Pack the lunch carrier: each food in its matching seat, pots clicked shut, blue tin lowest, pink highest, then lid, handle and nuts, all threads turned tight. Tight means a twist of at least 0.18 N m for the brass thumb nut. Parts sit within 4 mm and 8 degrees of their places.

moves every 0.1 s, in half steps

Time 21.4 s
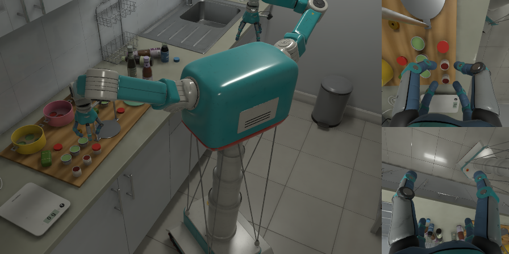C541 R575715677500600500416500446126t500427623i572500623m500572623r428500623e645676665 L404749531499600500595501531047t500530623i530500623m500470623r469500623e439657480

L503386526
L506392538500502498500e511498492
L507412535e499506496
L505438523
L502466512
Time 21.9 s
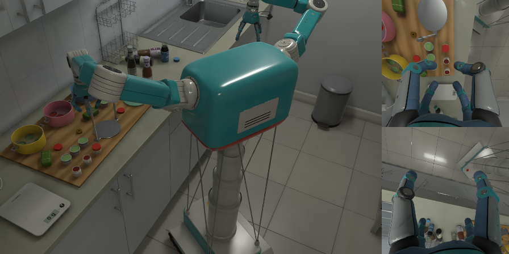C541 R575716678500600500416500446126t500427623i572500623m500572623r428500623e645676665 L405726538500600500596500529047t500530623i530500623m500470623r469500623e443656478

hold
hold
hold
hold
hold
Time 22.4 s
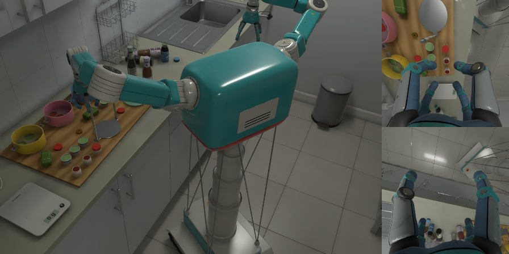C541 R575715677500600500416500446126t500427623i572500623m500572623r428500623e645676665 L405723539500600500596500529047t500530623i530500623m500470623r469500623e442656478

hold
L500498498
hold
hold
hold
L500498500t500507502i507500502m500493502r493500502
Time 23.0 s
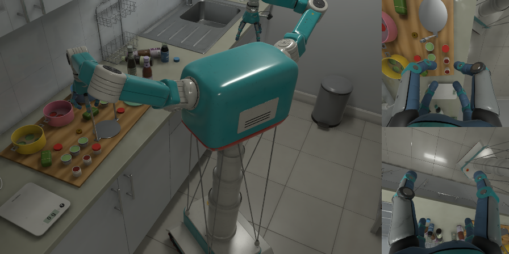C541 R575716677500600500416500446126t500427623i572500623m500572623r428500623e645676665 L405723539500600500596500529047t500530623i530500623m500470623r469500623e442656478

Lt500530503i530500503m500470503r471500503
Lt500556492i556500492m500444492r444500492
Lt500559479i562500477m500438477r438500477
Lt500543474i547500472m500453472r452500472
Lt500523481
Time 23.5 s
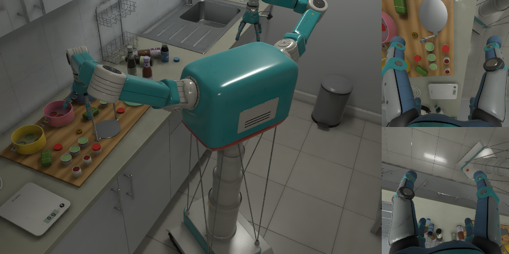C541 R575716677500600500416500446126t500427623i572500623m500572623r428500623e645676665 L405723539500600500596500530126t500595609i595500610m500405610r406500610e442656478

Lr489500489
hold
hold
B498500494
B493500480
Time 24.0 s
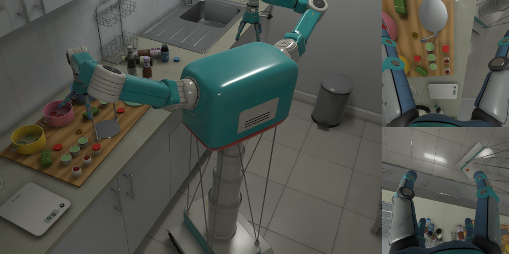C541 R575716677500600500416500446126t500427623i572500623m500572623r428500623e646676665 L405723540500600500596500529126t500604600i602500602m500398603r396500600e442656478

R504498497 B487500461
L503496495 B482500446
R505496495 B479499436
L500498502 B479497431
B481497431
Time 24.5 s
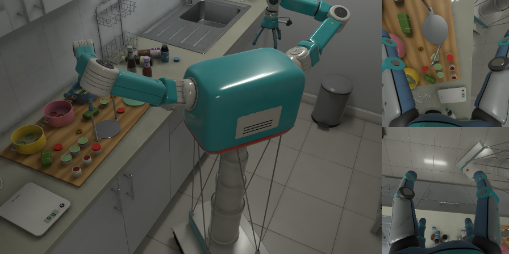C541 R598715663500600500408500460126t500427623i572500623m500572623r428500623e666676639 L408723554500600500599500514126t500605600i602500602m500398603r396500600e434656488

L500498502 B485496438
B490495453
B495494470
L498500500 B503494474
B511493467
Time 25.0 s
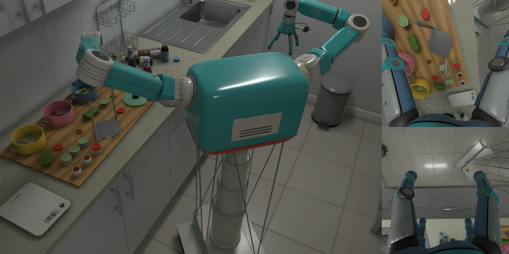C541 R615715651500600500404500473126t500427623i572500623m500572623r428500623e678676619 L411723571500600500600500499126t500605599i602500602m500398603r396500600e428656502

B518493459
B522494457
B523493458
B522493464
R500498500 B517492476
